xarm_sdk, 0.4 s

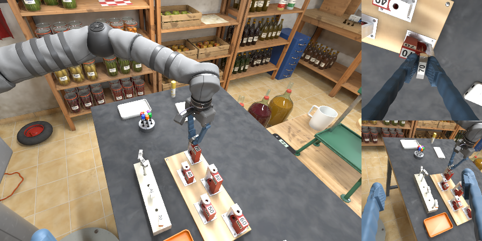R 282 -210 1256, 33 85 -41, 90 -15 42, 124. L 654 119 979, 0 0 -100, -33 94 0, 12. Camera 446 -298 1510, 24 68 -69, 96 -28 6
right.set_servo_cartesian([281.8, -209.6, 1256.1, 134.1, -54.2, 120.4])
right.set_gripper_position(850)
left.set_servo_cartesian([654.1, 119.5, 978.8, 179.9, 0.2, -160.5])
left.set_gripper_position(81)

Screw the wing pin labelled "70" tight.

right.set_servo_cartesian([281.6, -209.7, 1256.1, 134.1, -54.2, 120.4])
left.set_servo_cartesian([653.3, 118.8, 979.9, 179.5, 0.0, -171.6])
left.set_gripper_position(336)
